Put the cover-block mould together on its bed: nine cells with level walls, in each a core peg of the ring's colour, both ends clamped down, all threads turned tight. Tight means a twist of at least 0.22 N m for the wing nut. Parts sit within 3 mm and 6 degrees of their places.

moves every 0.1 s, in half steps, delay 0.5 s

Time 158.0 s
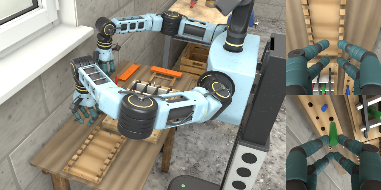C536 R467670520491599492574501433009t519488630i519513630m481506631r481496631e540623564 L458675448500600501407500536013t519515631i519485631m481485631r481514631e504616386

R632512524
R620532522
R593558516
R555582508
R526588502
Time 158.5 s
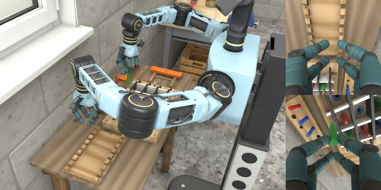C536 R495669525491599492574501433009t519488630i519513630m481506631r481496631e556622584 L458675448500600500407500536013t519515631i519485631m481485631r481514631e504616386

R510580500
R504556501
R504530501
hold
hold
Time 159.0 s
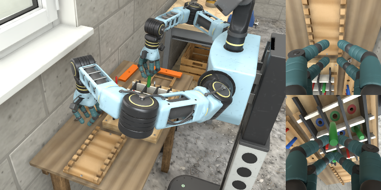C536 R514679528491599492574501433009t519488630i519513630m481506631r481496631e566627593 L458675448500600500407500536013t519515631i519485631m481485631r481514631e503616386

hold
hold
R502502500
R502506498498500500500
R502510498496500499500
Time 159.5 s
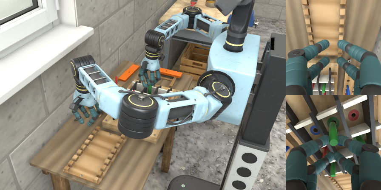C536 R514688529492599492574500433009t519488630i519513630m481506631r481496631e567630593 L458675448500600500407500536013t519515631i519485631m481485631r481514631e503616386

R502512500
R502510500
R502508500
R502506500
hold
R502502500
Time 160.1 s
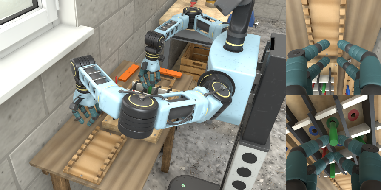C536 R514689528493599490574499433009t519488630i519513630m481506631r481496631e567631593 L458675448500600500407500536013t519515631i519485631m481485631r481514631e503616386

hold
R502504500
R502508500
R502510500
R502512500
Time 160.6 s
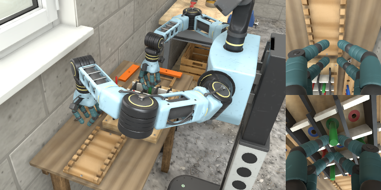C536 R514691528493599490574499433009t519488630i519513630m481506631r481496631e567632593 L458675448500600500407500536013t519515631i519485631m481485631r481514631e503616386

R502512500
R502514500t500512495i500477488
R502510500
hold
hold
hold
